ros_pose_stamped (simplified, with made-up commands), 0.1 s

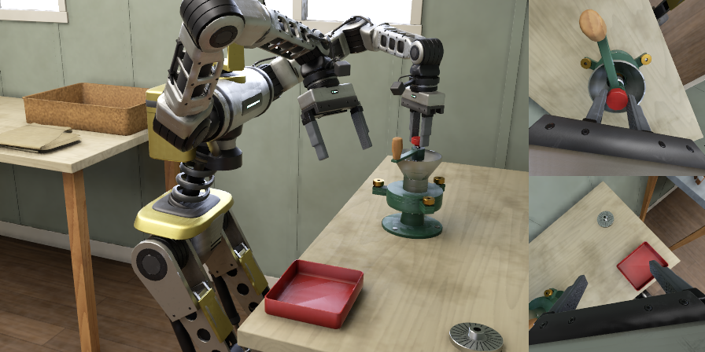R 366 -152 1092, 44 -25 -86, -50 -87 0, 110. L 464 198 1030, 0 0 -100, -65 76 0, 34. Base. Camera 637 -1287 1425, -34 88 -32, 93 36 0
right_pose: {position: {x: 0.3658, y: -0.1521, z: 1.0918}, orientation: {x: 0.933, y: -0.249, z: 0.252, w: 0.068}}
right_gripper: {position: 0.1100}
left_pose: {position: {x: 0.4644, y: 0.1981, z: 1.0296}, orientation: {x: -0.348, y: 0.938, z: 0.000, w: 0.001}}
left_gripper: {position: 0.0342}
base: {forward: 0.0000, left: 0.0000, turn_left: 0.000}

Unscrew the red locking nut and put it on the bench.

right_pose: {position: {x: 0.3660, y: -0.1522, z: 1.0918}, orientation: {x: 0.933, y: -0.249, z: 0.252, w: 0.068}}
left_pose: {position: {x: 0.4644, y: 0.1981, z: 1.0294}, orientation: {x: -0.542, y: 0.840, z: 0.000, w: 0.001}}
left_gripper: {position: 0.0225}
base: {forward: -0.0001, left: 0.0000, turn_left: 0.000}
